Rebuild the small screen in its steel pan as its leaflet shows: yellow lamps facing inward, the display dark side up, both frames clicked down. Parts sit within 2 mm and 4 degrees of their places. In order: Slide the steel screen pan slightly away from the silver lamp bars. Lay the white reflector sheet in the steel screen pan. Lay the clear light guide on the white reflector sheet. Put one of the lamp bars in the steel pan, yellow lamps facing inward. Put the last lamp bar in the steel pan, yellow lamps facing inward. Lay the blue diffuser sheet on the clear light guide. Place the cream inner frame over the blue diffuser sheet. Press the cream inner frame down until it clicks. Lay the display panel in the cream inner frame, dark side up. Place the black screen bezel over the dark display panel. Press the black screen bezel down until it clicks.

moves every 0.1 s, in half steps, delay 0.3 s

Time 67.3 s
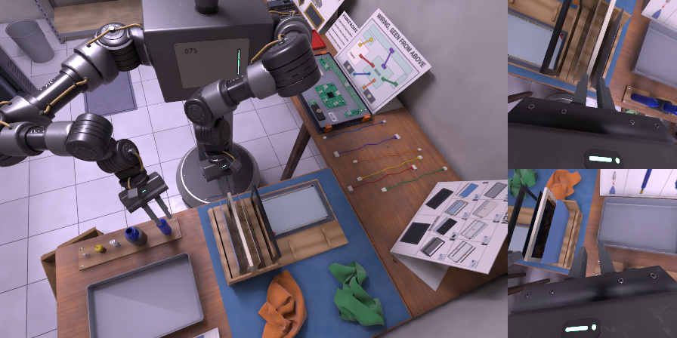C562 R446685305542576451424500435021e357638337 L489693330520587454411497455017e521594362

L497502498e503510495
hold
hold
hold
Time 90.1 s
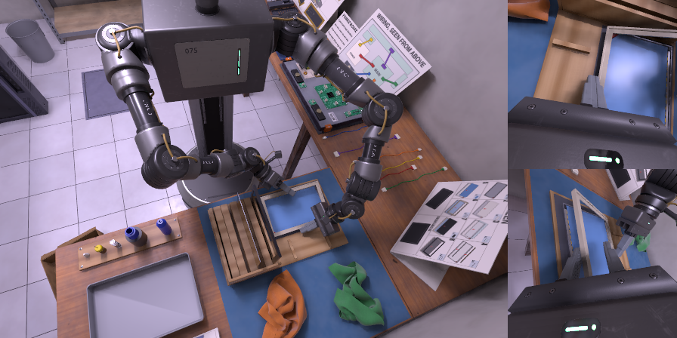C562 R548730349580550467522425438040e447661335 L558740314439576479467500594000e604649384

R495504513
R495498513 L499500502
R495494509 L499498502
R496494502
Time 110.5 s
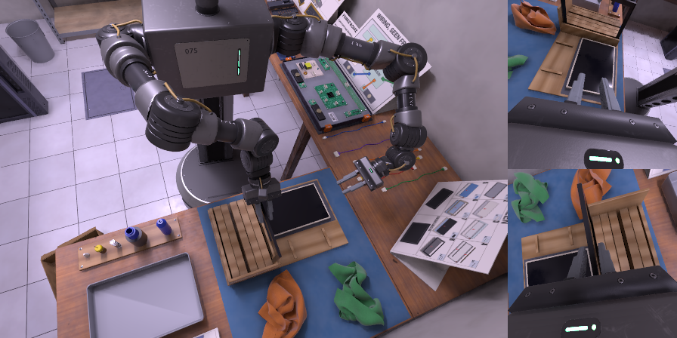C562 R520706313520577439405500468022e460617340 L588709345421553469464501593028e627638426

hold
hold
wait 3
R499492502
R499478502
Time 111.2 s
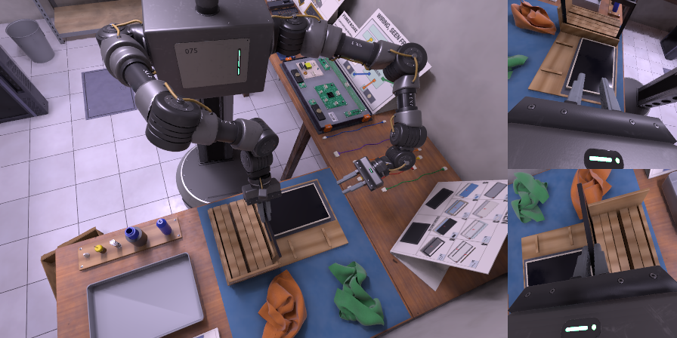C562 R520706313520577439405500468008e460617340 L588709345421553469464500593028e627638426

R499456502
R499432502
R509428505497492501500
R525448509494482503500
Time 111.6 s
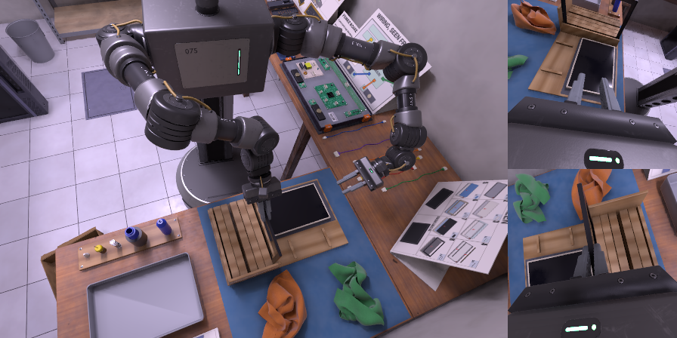C562 R520703314520577439405499468008e459616340 L588709345421553469464500593028e627638426

R539474513489472507500
R547490518488466509500
R551498520487464511500
R550500522487462511500e514506508
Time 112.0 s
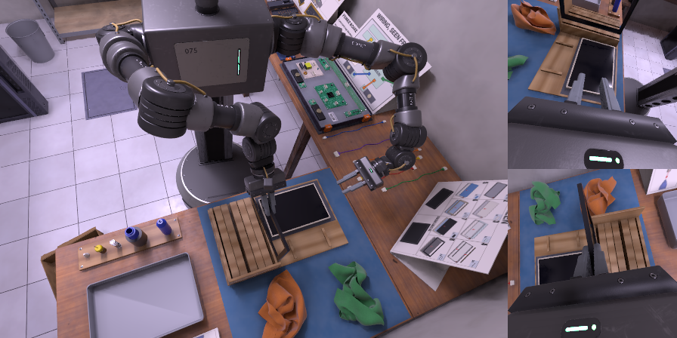C562 R523691315524575439408497461008e458607341 L588709346421553469464501593028e627638426

R549498523486462508500e511516501
R547498522486464508500
R549500523488462509500e509516501
R550500522487462511500e504518498
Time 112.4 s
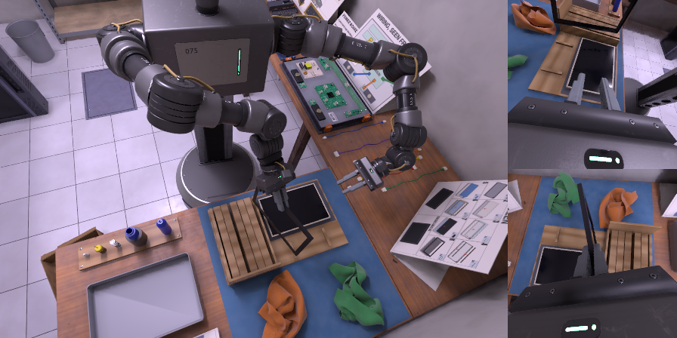C562 R533691319534572439422485439008e462607344 L588709346421553469464501593028e627638426

R549500523488462509500e505522496
R549500523486464508500e504520498
R549498523486462508500e504518498
R548498525486462508500e507518500
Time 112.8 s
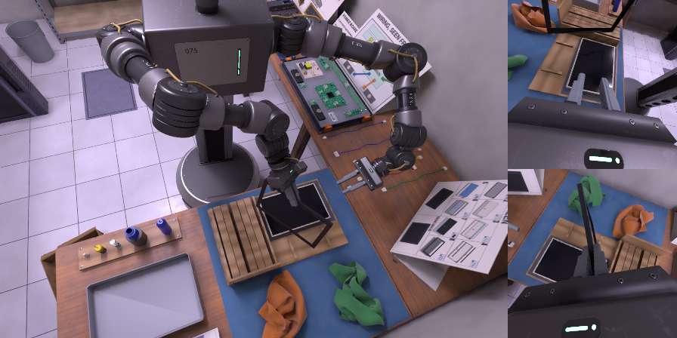C562 R544691323544570443442474423008e463610344 L588709346421553469464501593028e627638426

R546500524487464511500e504524498
R546502524487464511500e509524501
R539508525483464509500e506518501
R530512524481466505500e504522498
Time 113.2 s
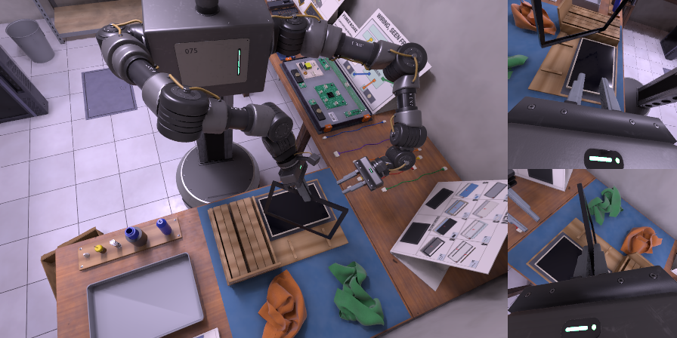C562 R554691328553568449465463414008e464614344 L588709345421553469464501593028e627638426

R516520525479468504500e493530489
R502528524477470503500e489540482
R489538524473472503500e484546479
R480546523470474499500e476560473
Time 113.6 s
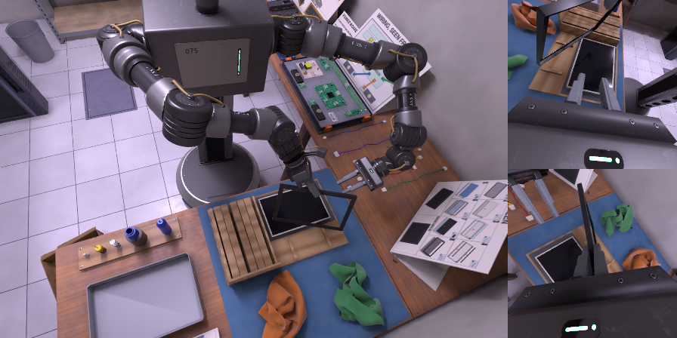C562 R561693333561566455489451413008e466619344 L588709346421553469464501593028e627638426

R475550523467476497500e470570471
R473550524467476497500e467568474
R472550525467476497500e469560482
R471552527469474501500e476542486
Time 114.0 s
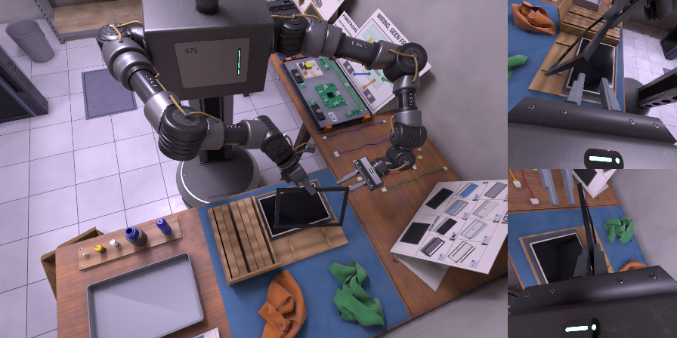C562 R559701337568558456506435424008e463628340 L588709346421553469464501593028e627638426

R474546522471478497500e487532495
R477538519475482499500e494524499
R483528513482486499500e497518501
R491518508487490499500e503514502
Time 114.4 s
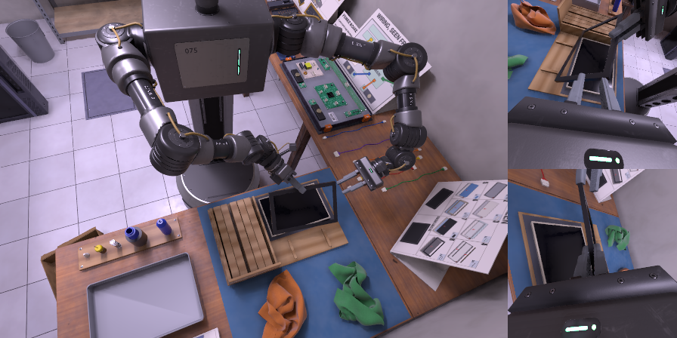C562 R554711342576547456516420442008e457640336 L588709345421553469464501593028e627638426

R495510504e503508502
R498504503e500506500
hold
hold
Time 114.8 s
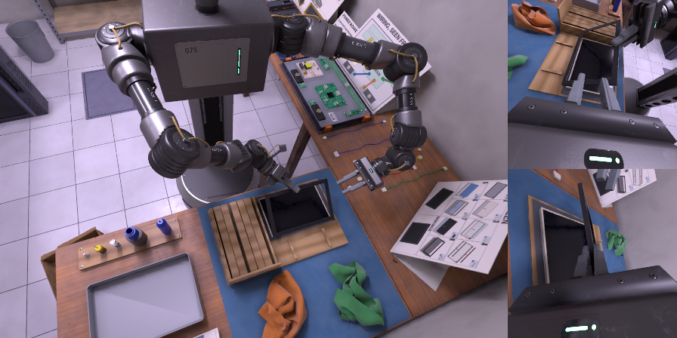C562 R551716345580542457520414454008e456644336 L588709345421553469464501593028e627637426

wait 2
R499502502e500508500 L492506491501500498472
R499504502498500499500e494514499 L482516476503500495500
R499510502e491520499 L464530454504502489500
R498514499498500499500e495524501 L452540435506502485500
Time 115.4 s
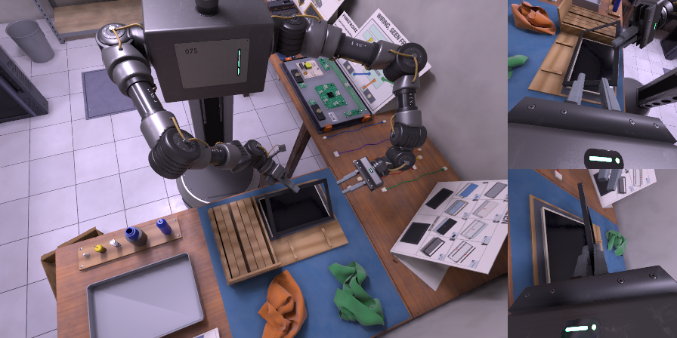C562 R551716345580542457520414454008e456645336 L588709345421553469464501593028e627638426

R500516500497498498500e496522502 L442548425505502482500
R499516502496498500500e502522504 L441552422505502482500
R499512502e499518502 L441550422506502481500
R495508501e494516499 L441550422506500481500
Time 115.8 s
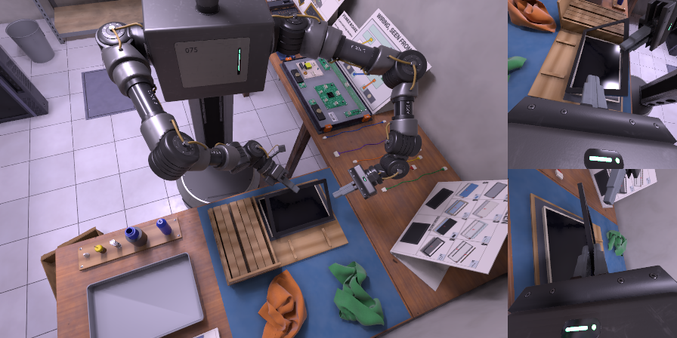C562 R551718345580541457520413455008e455648336 L582714337424559471465500594000e624639416

R492504498499500497500e492510498 L440550424506500481500
R492502498500500496500 L442552428507502483500
R494504499500500496500 L454552448505502487500
R494506499502500497500e489516499 L468552475503500490500
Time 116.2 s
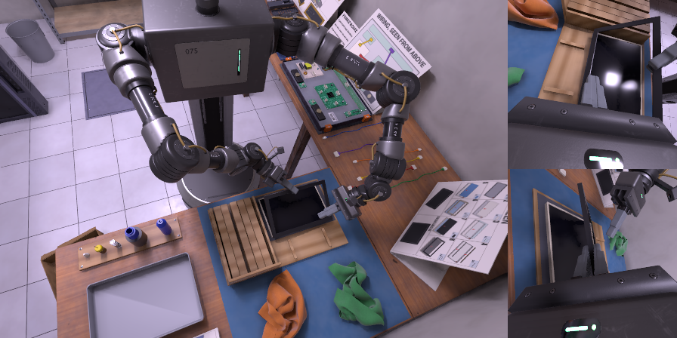C562 R551721345581540457520412457008e454652336 L570724322432569475466500594000e615642397

R495504501502502497500e489522499 L482542499
R497502505e491520499 L490530510
Re497512501 L495516513
R498500503500500500500 L497506510
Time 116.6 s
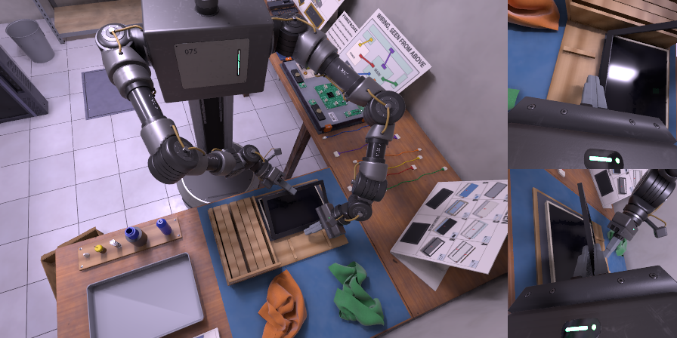C562 R549722345582538458518412456008e453654336 L560735311438576479468500595000e603647383

hold
R499500502
hold
hold
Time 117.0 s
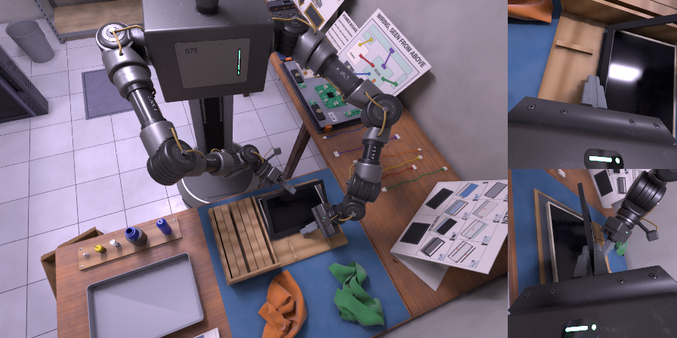C562 R549722346582537457517412456008e452656336 L559739313439576479467500594000e603649383

R500500500502500501532
hold
R500500500503500502500
R500500500506500501500 L499500502
R499504502510500503500
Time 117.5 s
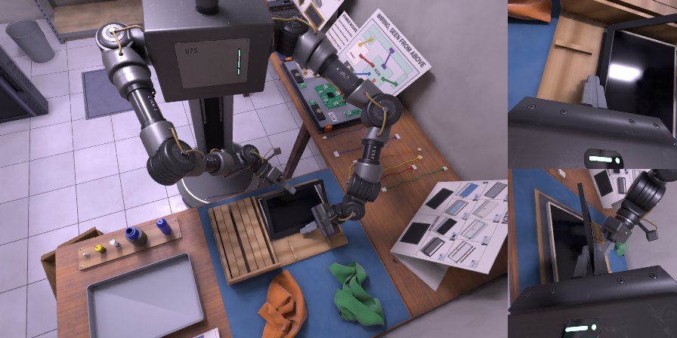C562 R549722346582537457517412455008e452656336 L558740313439576479467500594000e603650383

R497510505511500504500
R496520511515500506500 L500500504
R494526515518500505500
R494528515518500505500 L498500503
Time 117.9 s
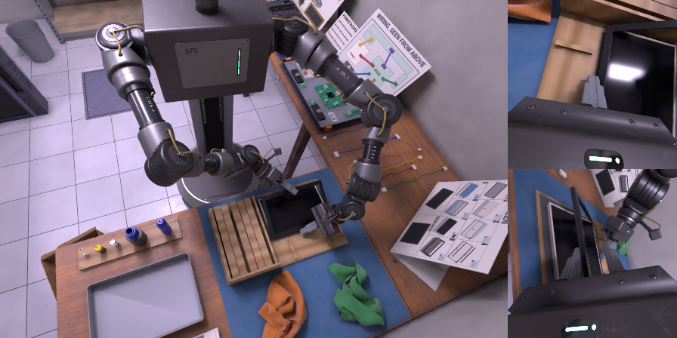C562 R549723346582540459518414452040e450657335 L558740313439576479467500594000e603650383

R495526513518500505500
R496524511518500508500 L498500503
R495522513517500507500
R495516513513500505500
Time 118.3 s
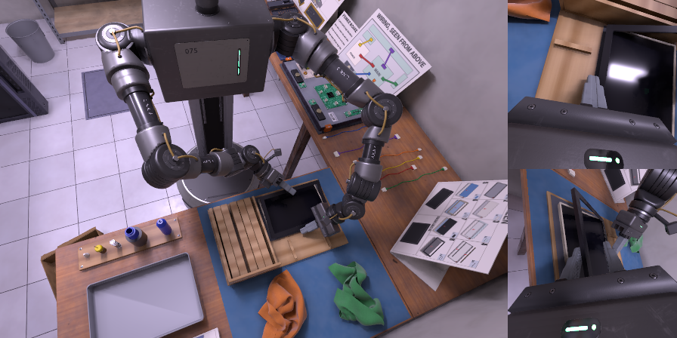C562 R548727349580547464521421442040e447661335 L559740314439576479467500594000e604649384

R496510511510500503500 L499498502
R495504513
R495500513 L499498502
R495496509502500501500 L499500502
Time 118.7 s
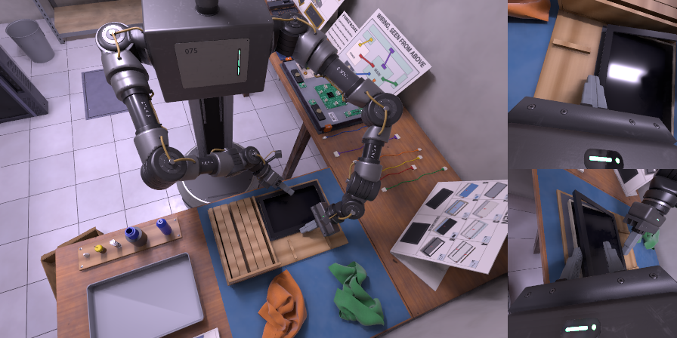C562 R547732351578554469524429434040e445664335 L558740314439576479467500594000e604649384

R496494502 L499498502
R497494501 L501492498
R498494499 L502486497
R499492497 L501480498
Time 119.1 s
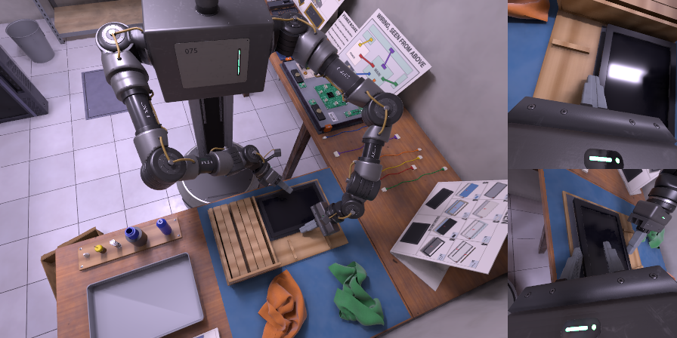C562 R546732353578556471524431432040e445664335 L558739315439576479467500594000e604649384

R500494493 L498476503
R501496489 L495480509
R503498486 L494490515
R505498487 L493498517
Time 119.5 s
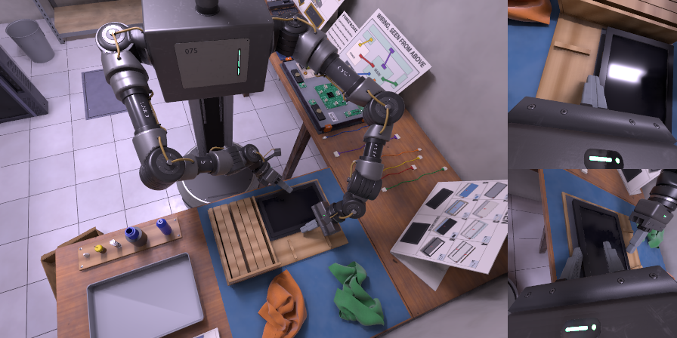C562 R546731353577556471525431432040e444663334 L558737314439576479467500594000e605648384

R504500489 L495500513
L498500508
R501500498
hold
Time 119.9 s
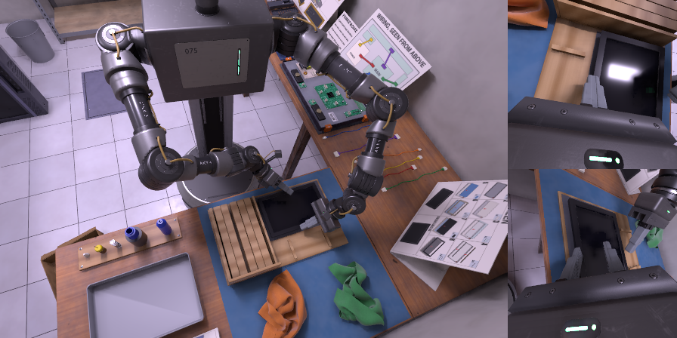C562 R547730351577556471525431432040e444662334 L557735317439576479467500594000e607646387

hold
R500502500 L500502500
R500506500 L500506500
R500510500 L499510502
R499512502 L499512502
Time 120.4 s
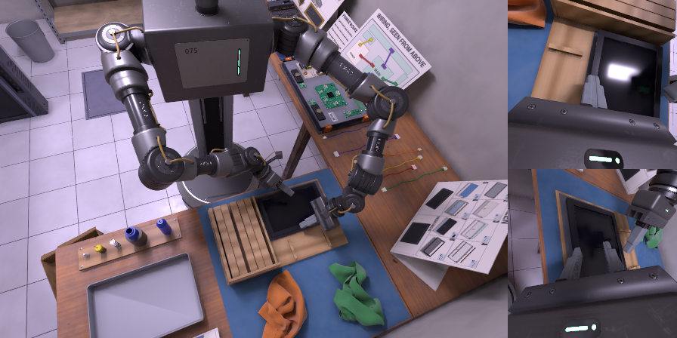C562 R547730350577556471524431432040e444662334 L557735318439576479467500594000e607646387

R500510500 L500510500
R500510500 L500510500
R500510500
L500510500
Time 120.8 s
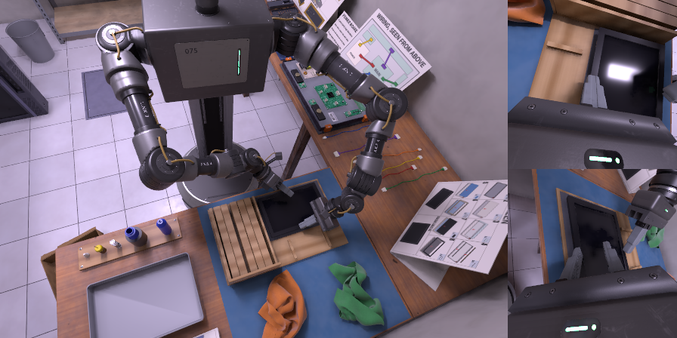C562 R547732350577556471525431432039e444663335 L557736318439576479467500594000e607647387

R500504500 L500506500
R500500500 L500502500
R500494500 L500496500
R500488500 L500490500
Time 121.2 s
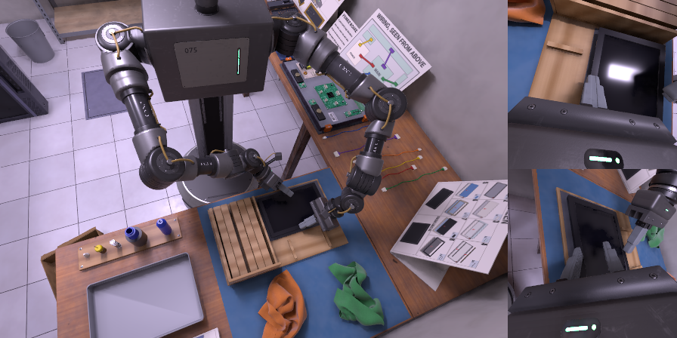C562 R547733350578556471524431432039e444664335 L557737318439576478467500594000e607647387

L500488500
hold
R497498501
hold
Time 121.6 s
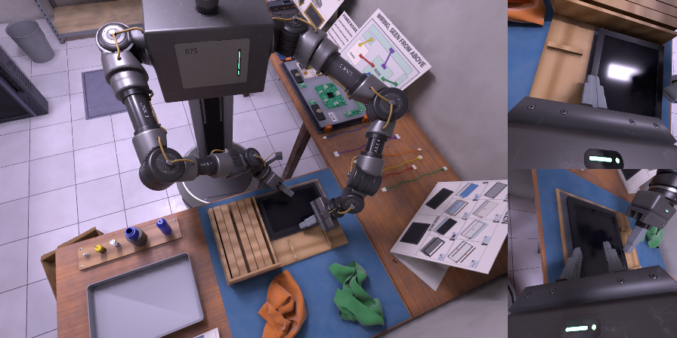C562 R547731350577556471525431432040e444663334 L557736318439576479467500594000e607647387

hold
R500482500500500500530 L498482499500500500540
R497460501 L502462501500500500540
R484436500 L517440510500500500540
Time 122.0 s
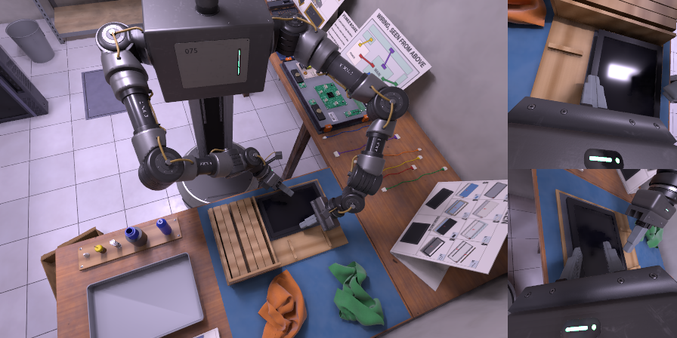C562 R547731350577556471524431432040e444663334 L557735318439576479467500594000e607646387

R467424502 L536432518500500500540
R448418498 L554428526500500500540
R436418498 L567430532500500500540
R432422498 L571436534500500500528
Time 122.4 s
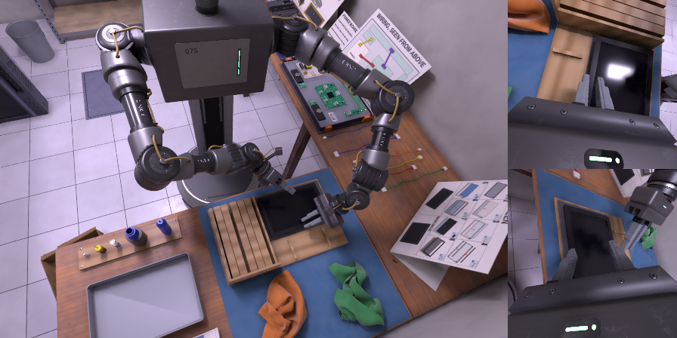C562 R545722350577556471524431432067e442658332 L559727319439576479467500594021e609642389

R434424499 L569438533
R443434499 L560446528
R454448499 L549456523
R469464498 L533470514
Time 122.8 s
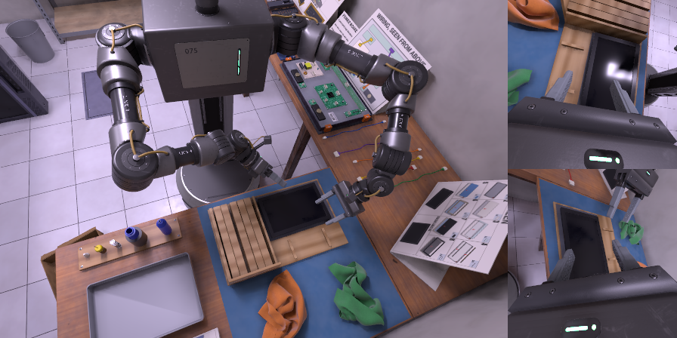C562 R534708350577556471524431432070e433647327 L571715324439576478467501594070e616633399

R480478498500500500500 L520482509
R492490498 L510492503
hold
hold
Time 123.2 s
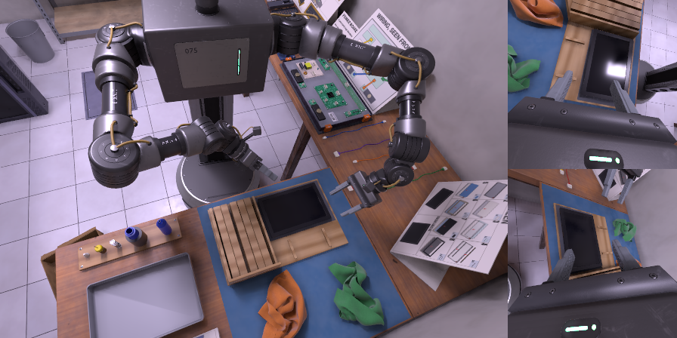C562 R524696350578556471524431432070e426636324 L581705329439576478467501594070e620627405

R499500502
hold
hold
hold
hold
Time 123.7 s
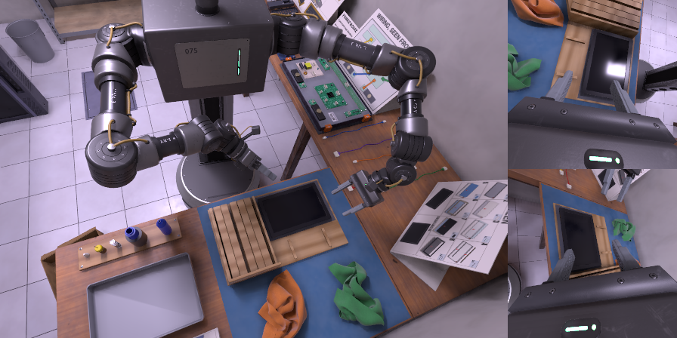C562 R524695349578556471524431432070e425634324 L582704329439576478467500594070e620627406

hold
hold
hold
hold
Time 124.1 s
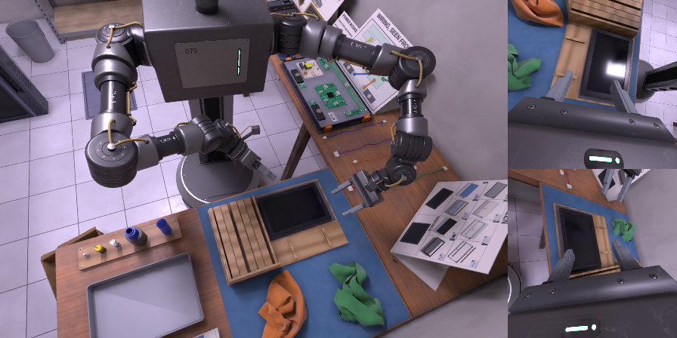C562 R523695350578556471524431432070e426634324 L582704329439576478467500594070e620627406

hold
hold
hold
